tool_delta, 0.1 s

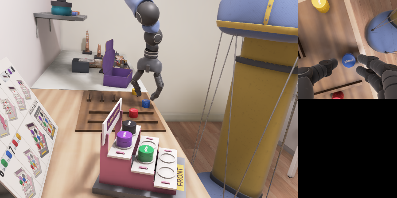R 23 346 1031, -1 99 12, 98 4 -18, 43, tips 0 -34 177, 15 32 178, -15 32 179. Base. Camera 1198, 3 34 94, 100 -10 0

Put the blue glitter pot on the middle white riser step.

R499500504500500500501t500500500i500500500m500500500 B500500500
